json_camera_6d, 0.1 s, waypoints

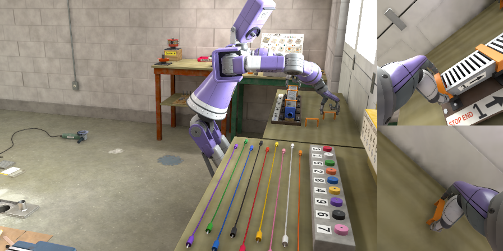R 801 -73 2077, 1 95 31, 99 3 -10, 47, tips 15 4 124, 15 88 125, 6 44 74, -10 40 66. L 722 -270 2532, 1 95 31, -95 -9 29, 40, tips 15 -10 124, 15 -85 125, 6 -45 63, -10 -43 56. Base. Camera 1499, 0 -95 -31
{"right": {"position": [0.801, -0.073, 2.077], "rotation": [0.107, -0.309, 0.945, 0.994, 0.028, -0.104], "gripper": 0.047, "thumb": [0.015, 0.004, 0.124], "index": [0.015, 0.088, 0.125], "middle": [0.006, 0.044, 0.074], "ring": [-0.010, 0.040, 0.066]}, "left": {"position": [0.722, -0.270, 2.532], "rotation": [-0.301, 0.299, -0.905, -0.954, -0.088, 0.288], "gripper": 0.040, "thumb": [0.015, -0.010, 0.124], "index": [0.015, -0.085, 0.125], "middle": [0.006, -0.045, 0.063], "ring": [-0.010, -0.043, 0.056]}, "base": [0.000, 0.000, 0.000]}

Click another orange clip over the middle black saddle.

{"right": {"position": [0.803, -0.073, 2.077], "rotation": [0.114, -0.306, 0.945, 0.993, 0.031, -0.110], "gripper": 0.028, "thumb": [0.016, 0.020, 0.124], "index": [0.016, 0.074, 0.125], "middle": [0.006, 0.044, 0.072], "ring": [-0.010, 0.040, 0.064]}, "left": {"position": [0.721, -0.253, 2.538], "rotation": [-0.292, 0.298, -0.909, -0.956, -0.096, 0.276], "gripper": 0.025, "thumb": [0.018, -0.046, 0.116], "index": [0.019, -0.050, 0.118], "middle": [0.006, -0.044, 0.064], "ring": [-0.010, -0.043, 0.057]}, "base": [0.000, 0.000, 0.000]}
